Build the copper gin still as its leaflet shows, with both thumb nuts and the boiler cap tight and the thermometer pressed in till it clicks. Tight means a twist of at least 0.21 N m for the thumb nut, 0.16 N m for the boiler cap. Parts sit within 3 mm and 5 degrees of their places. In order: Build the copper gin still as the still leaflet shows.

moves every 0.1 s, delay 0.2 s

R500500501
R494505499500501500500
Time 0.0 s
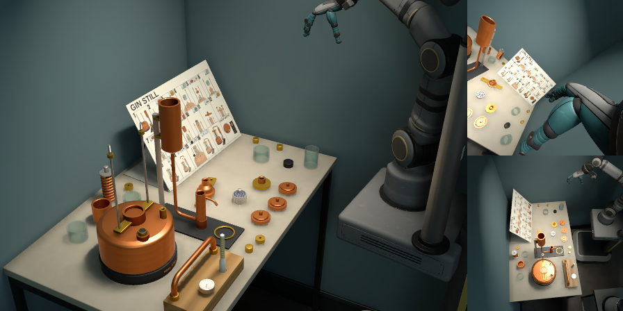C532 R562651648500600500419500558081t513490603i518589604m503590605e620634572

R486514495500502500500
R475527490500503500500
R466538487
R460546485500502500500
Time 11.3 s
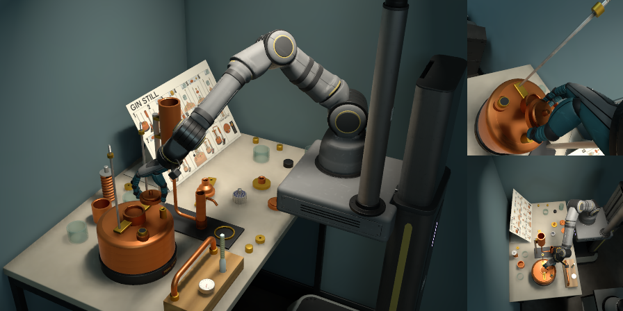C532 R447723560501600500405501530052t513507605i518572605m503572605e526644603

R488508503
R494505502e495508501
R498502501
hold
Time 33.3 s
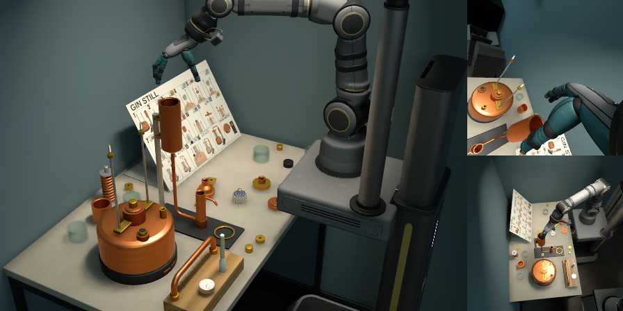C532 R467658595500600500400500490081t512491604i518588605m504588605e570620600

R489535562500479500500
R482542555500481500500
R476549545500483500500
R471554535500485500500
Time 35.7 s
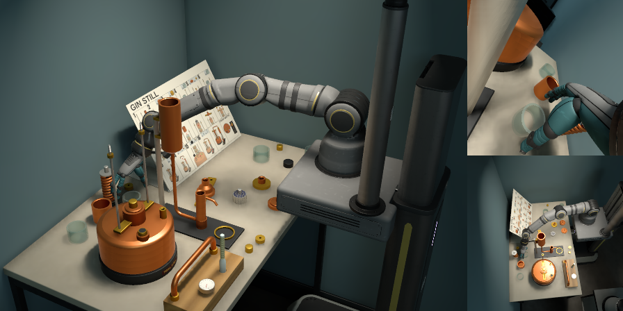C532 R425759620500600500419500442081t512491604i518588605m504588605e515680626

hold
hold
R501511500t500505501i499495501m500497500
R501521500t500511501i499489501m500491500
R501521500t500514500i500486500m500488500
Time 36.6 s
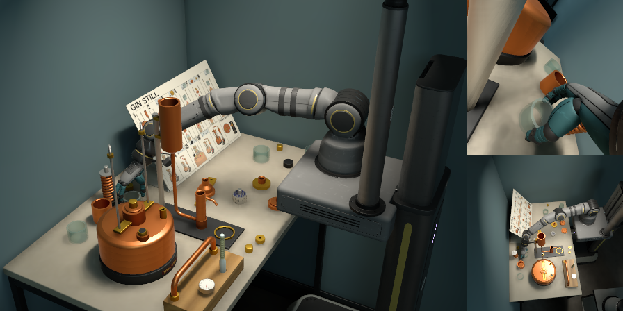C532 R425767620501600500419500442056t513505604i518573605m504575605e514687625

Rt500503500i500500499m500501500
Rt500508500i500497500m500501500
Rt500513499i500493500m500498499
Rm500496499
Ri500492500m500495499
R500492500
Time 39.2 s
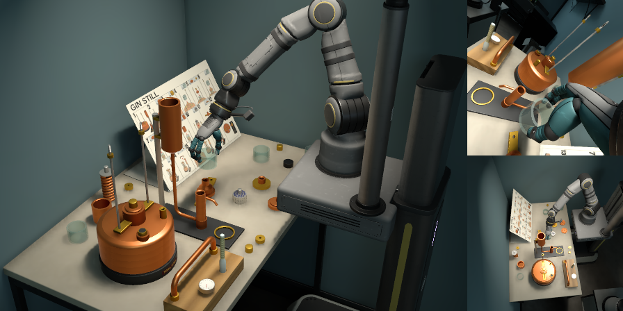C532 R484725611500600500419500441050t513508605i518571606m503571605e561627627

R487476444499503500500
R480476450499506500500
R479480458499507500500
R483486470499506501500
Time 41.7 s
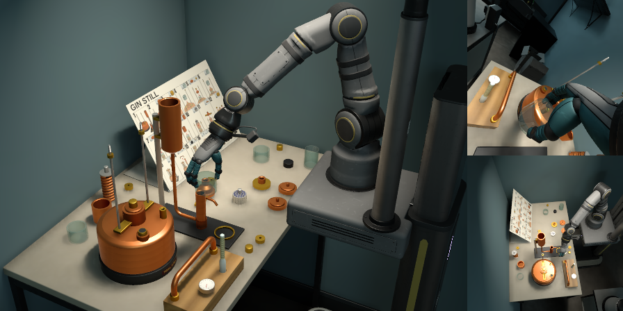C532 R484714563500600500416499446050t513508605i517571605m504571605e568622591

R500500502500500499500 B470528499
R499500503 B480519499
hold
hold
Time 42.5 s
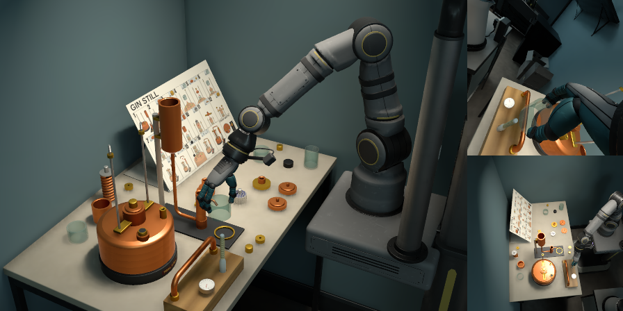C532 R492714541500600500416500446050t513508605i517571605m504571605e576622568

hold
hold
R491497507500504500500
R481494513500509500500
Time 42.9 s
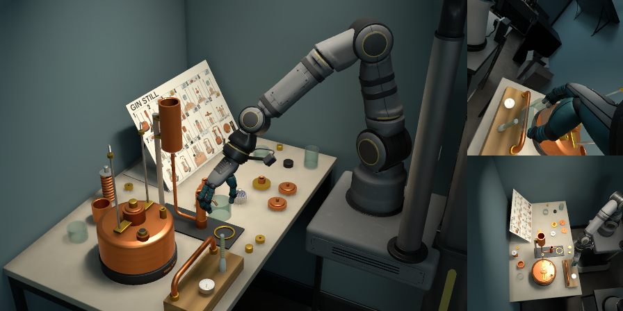C532 R492714540500600500416500446050t512508604i517571605m504571605e576622568

R467491521500514500500
R456489526500517500500
R446488529500520500500
R440488528500521500500
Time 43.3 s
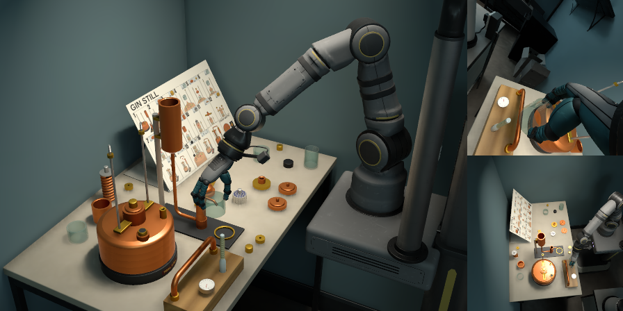C532 R487713543501600500412500453050t512508604i517571605m504571605e574623569

R437490524500523501500
R435493520501523501500t502511499m500495499
R435499517501523501500
R435505517501523501500
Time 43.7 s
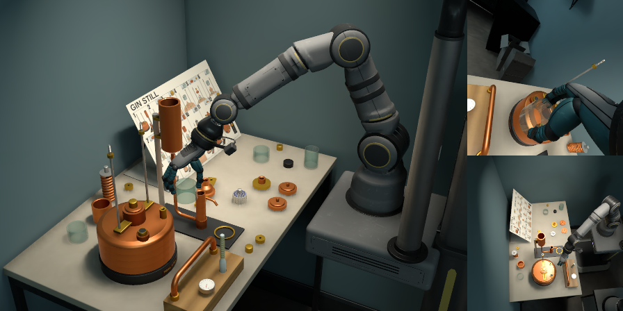C532 R469709552501600499403501474050t512508604i517571605m504571605e563627569

R439511517501521501500
R446515516501518501500
R461516512501514501500
R475515508500510501500
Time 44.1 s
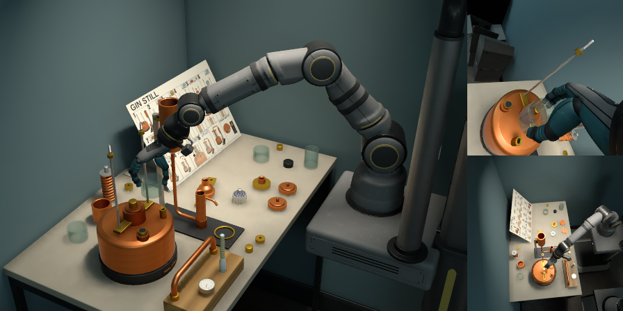C532 R448710558501600499400501500050t513508604i517571605m504571605e547636565

R487511504500506501500
R494507502
R498504502500502501500t499511499
hold
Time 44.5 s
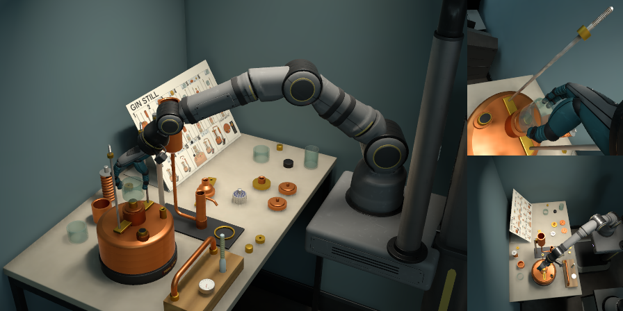C532 R437715561501600500401501513050t513508604i517571605m504571605e538646562

R500500501
hold
hold
hold
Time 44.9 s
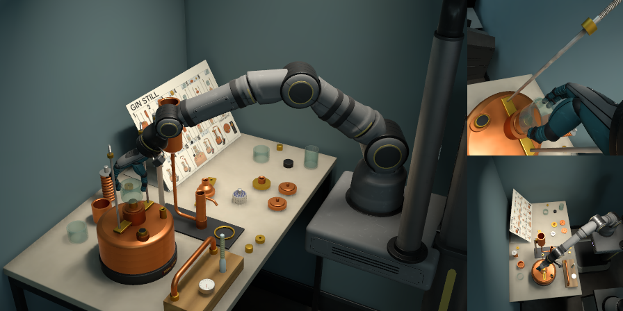C532 R436717562500600500401500515050t512508604i517571605m504571605e538646561

hold
hold
R501499500
hold
hold
R501499501
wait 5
R501500501500500501500
R501502500
R501505500t501512500
R500509501
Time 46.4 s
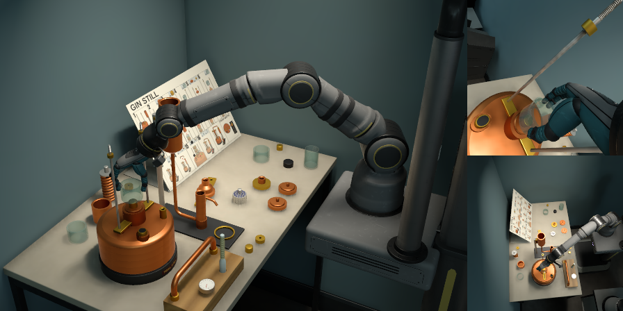C532 R436717562500600500401500515050t512508604i517571605m504571605e538646561

R500513501
R501515501
R501514501
R501511501
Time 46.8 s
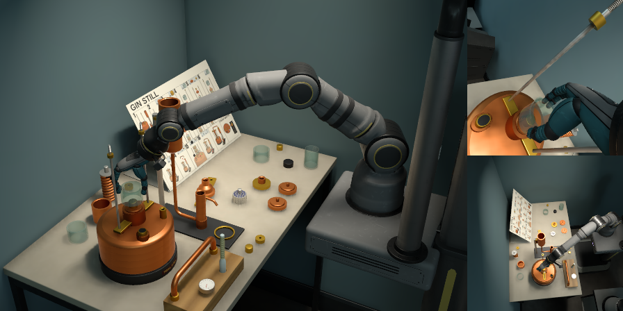C532 R436719561499600500401499515050t512508605i517571605m504571605e537647561

R500508501
R500506501
hold
hold
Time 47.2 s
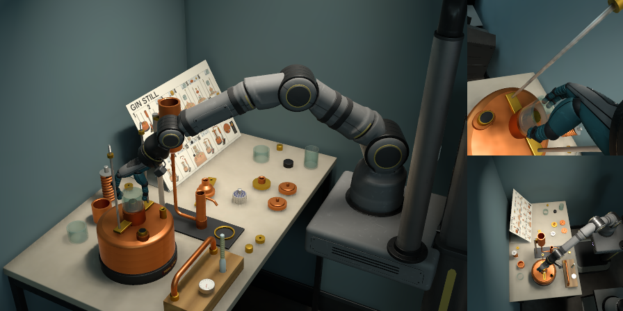C532 R437724562500600500401500515050t512508605i517571605m504571605e536648561

hold
R500501501t501509500i500495500m500497500
Rt500503500i500498500m500499500
R500500501500500499500t500499500i500501500m500501500
R501498501t500499500m500501500
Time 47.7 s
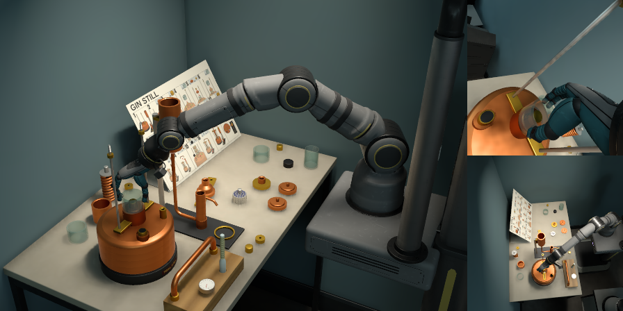C532 R436724562500600500401500515050t513508605i517571605m504571605e536649561

R501488501t500498500i500502500m500502500
R502478500t500498500i500503500m500503500
R508471500500498500500t500494500i500506500m500506500
R517470499500497500500t500489500i500511500m500511500
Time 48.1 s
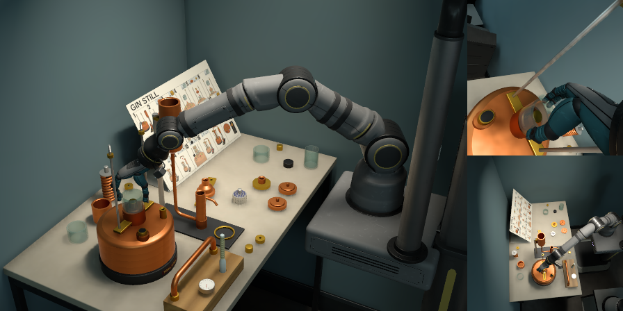C532 R436724562500600500401500515053t513506605i518572605m503572605e536649561

R533470498500495500500t500486498i500511500m500515500
R546471497500493500500
R555475501499491500500i500506499
R558482507499490500500i500503499
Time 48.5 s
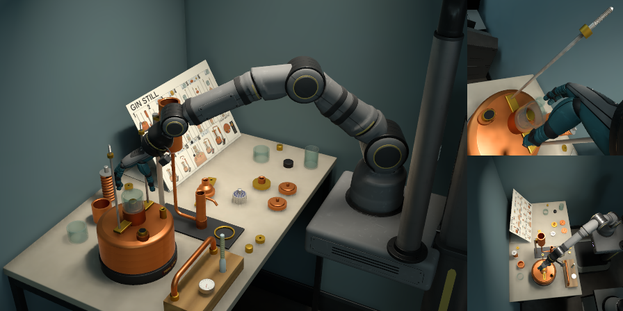C532 R440716561500600500401500513070t512498605i518581606m503581606e542642562

R559490518500488499500t500498500
R558498526500486499500
R554504532500486499500
R550508535500486499500
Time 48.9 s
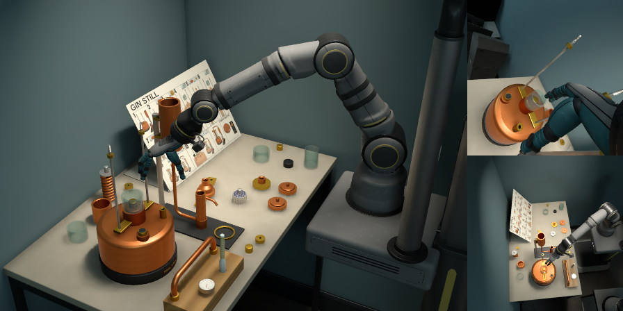C532 R457708561499600499400499503081t513490603i518588605m503590605e557629565

R547511538500486499500
R546513541500485499500
R547516544500485500500
R548520546499486500500
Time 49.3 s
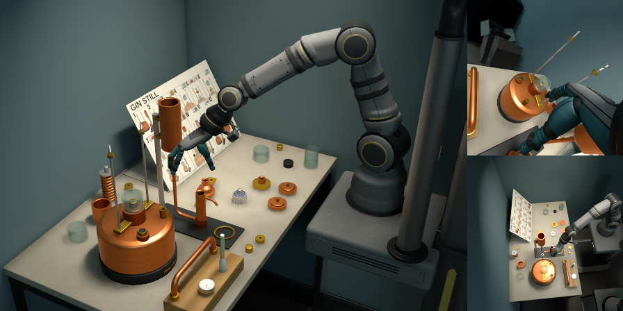C532 R477710573500600500401500485081t513489603i518588605m503590605e570624572

R549524547499487500500
R550527546500489500500
R550530544500491500500
R549532542500493500500
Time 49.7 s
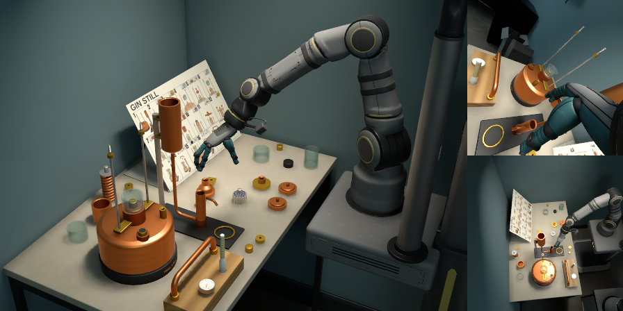C532 R493716587500600500405500469081t513489603i518588605m503590605e577624578

R548536540500495499500
R547539538
R546543535
R545546533
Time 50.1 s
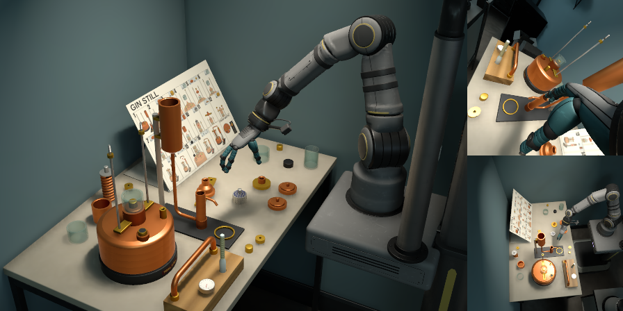C532 R509726601500600499408499461081t513489603i518588605m503590605e582626586

R542550531
R538553528500498500500
R532556524501496500500
R526556518501493500500
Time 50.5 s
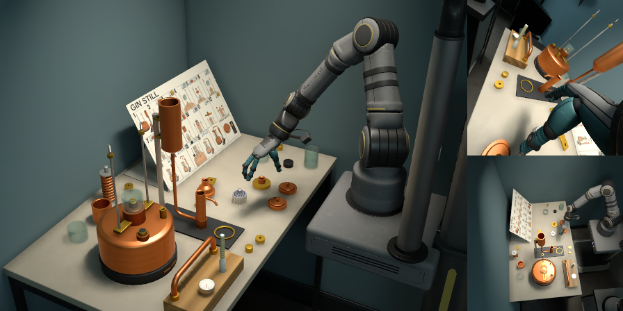C532 R524741612500600499408500460081t513489603i518588605m503590605e587633599

R517548512501493499500
R509536507500494499500
R504522503500495499500
R501512501
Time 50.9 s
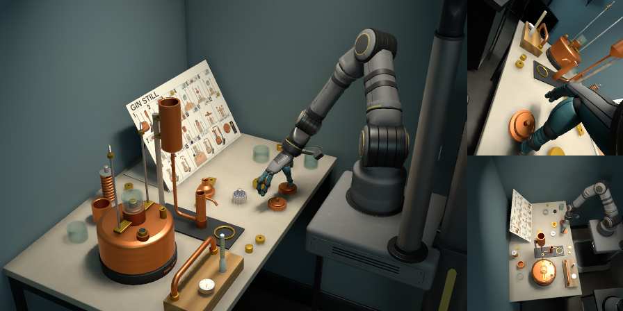C532 R533757618500600500411500455081t513489603i518588605m503590605e591646612

hold
hold
hold
hold
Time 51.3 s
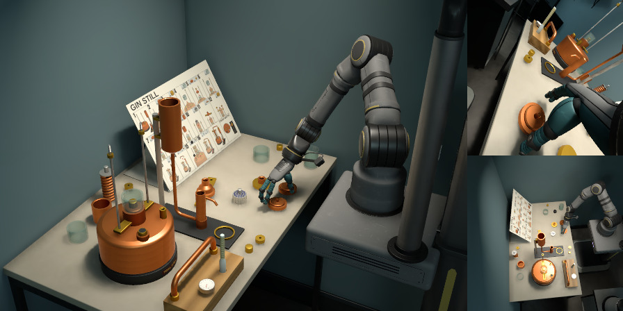C532 R534765619501600499413500451081t513489603i518588605m503590605e590651616

hold
hold
R499500499
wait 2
R499500500
hold
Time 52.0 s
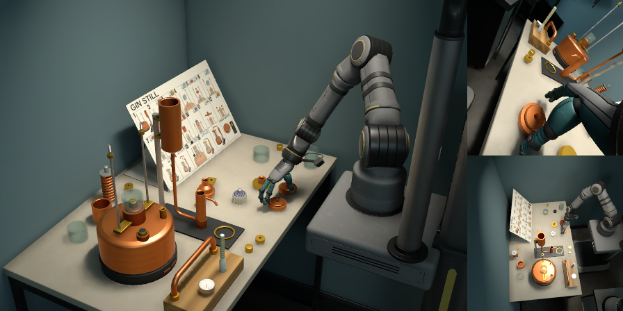C532 R534765619501600500413500451081t513489603i518588605m503590605e590651616

hold
R499511500t500510501i500494501m500494500
R499521499t500515501i500489501m500489500
R499521499t500515501i500489500m500488500
Rt500512500i500493499m500488500
R500504500t500511500i500493499m500488500
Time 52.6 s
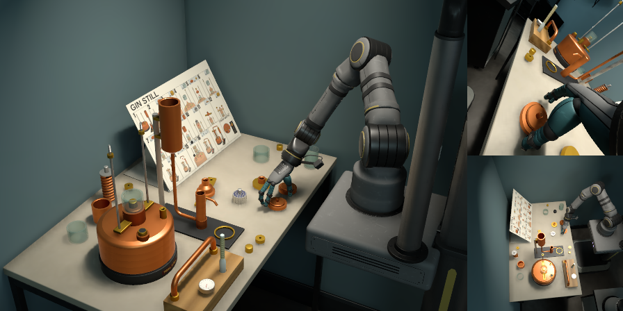C532 R534768619501600499413500451073t513497604i518582606m503584605e590654617

Rt500501500i500490500m500489500
Rt500505500i500498500m500501500
Rt500510499i500498500m500502499
Rt501516499i500498500m500502499
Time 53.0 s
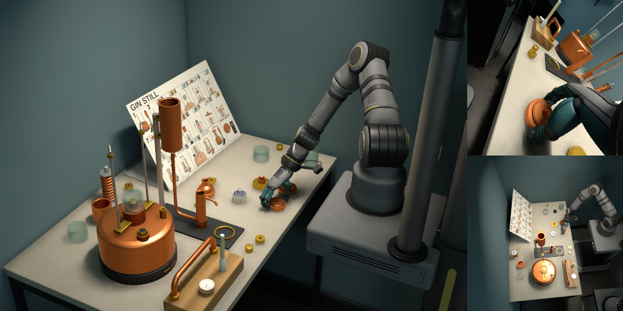C532 R534771619501600500413500451054t513507605i518574605m503573606e590656619

Rt501513499i500495500m500498499
Ri500492500m500495500
Rm500494500
R500494500500501500500
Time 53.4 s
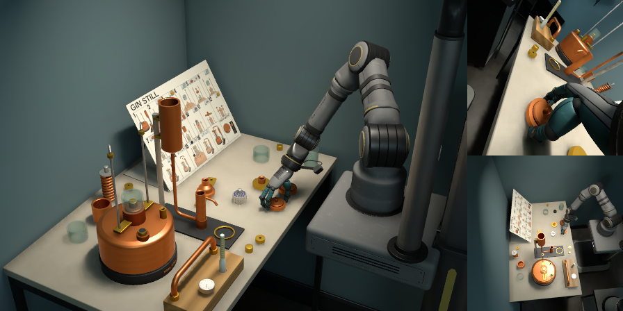C532 R534771619501600500413500451052t513510604i518574605m503575605e590656619

R500485500500503500500
R495475496500504500500
R488471490500504500500
R479467480500503500500e491472481
R470464471e486471478
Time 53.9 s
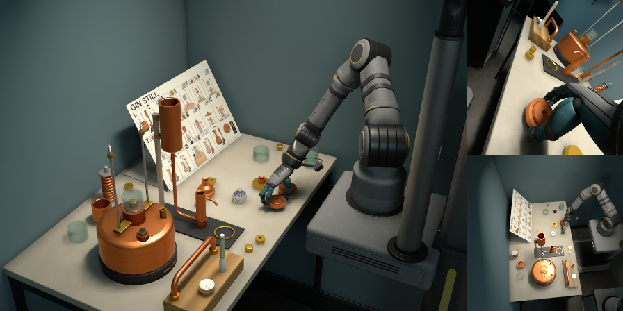C532 R534768619501600500412500453052t513509604i518574605m503574605e590653617

R464461464e482469474
R460460460e480471472
R459461459e479472470
R458461458e479474468
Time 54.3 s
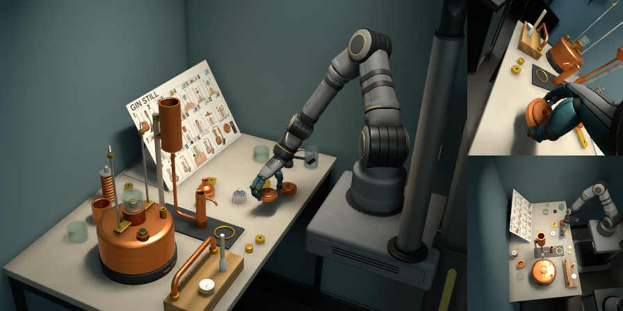C532 R525756611501600500411501455052t513509604i518574605m503574605e587644610

R457461458e479477466
R456461459500501501500e480479464
R455462460500503501500
R455462461500504501500
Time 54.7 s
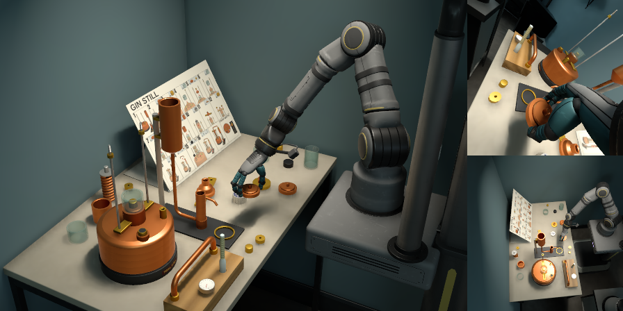C532 R511743597501600500411501455052t513509604i518574605m503574605e579634600

R454462461499506500500
R452462462499507500500
R451463463499509500500
R451464464500511501500
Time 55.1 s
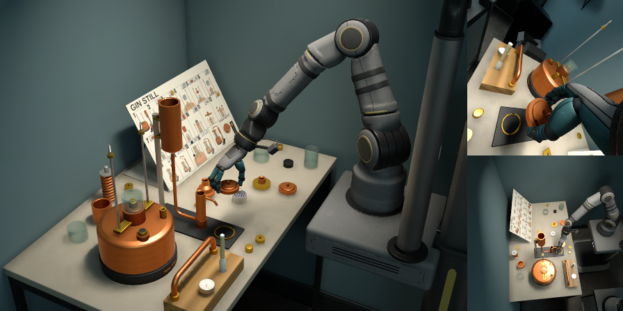C532 R496731584501600500409501459052t513509604i518574605m503574605e573629587

R450466466500512501500
R450468468500513501500
R448471470500515501500
R445474472500517501500
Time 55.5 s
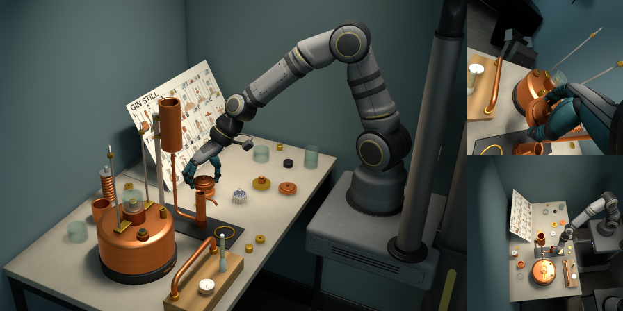C532 R480720573501600500405501469052t513509604i518574605m503574605e566627576

R442480476500518501500
R440488482500519501500
R441498490500520501500
R443507496500520501500
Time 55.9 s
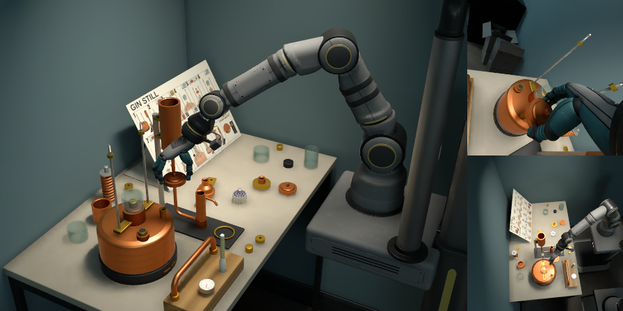C532 R464712565501600500401501484052t513509604i518574605m503574605e557629566

R453512500500518501500t499511499i499492500m501496500
R466514501500514501500
R480512501500510501500
R490509501
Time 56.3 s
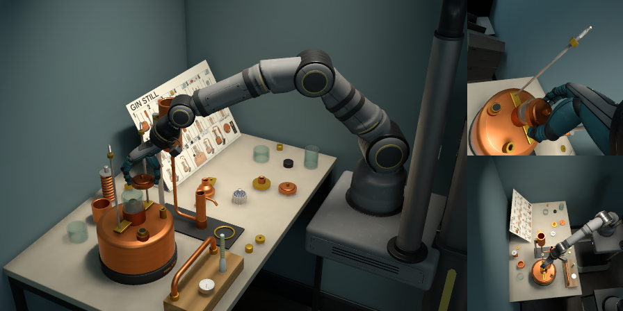C532 R445711561501600499400501506052t513509604i518574605m503574605e543640558

R496506502
R498503502500501500500
R500501502500501500500
hold
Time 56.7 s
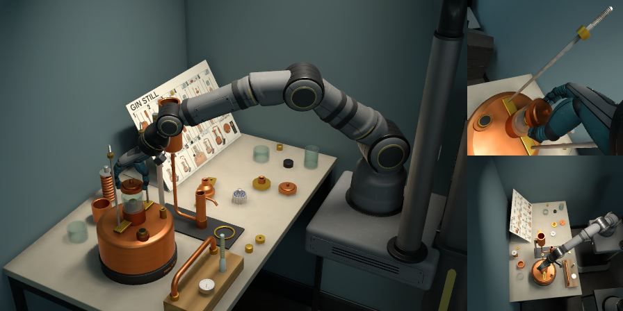C532 R438715561500600499401500517052t512509604i518574605m504574606e539645556

R501499501t502511499m500495499
hold
hold
hold
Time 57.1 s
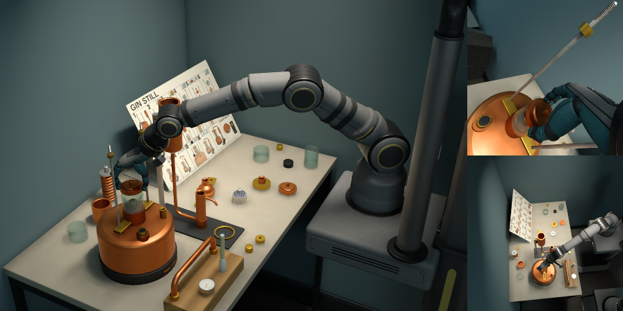C532 R437716561500600499402500518052t512509604i518574605m504574605e539645555

hold
R501499502
hold
hold
hold
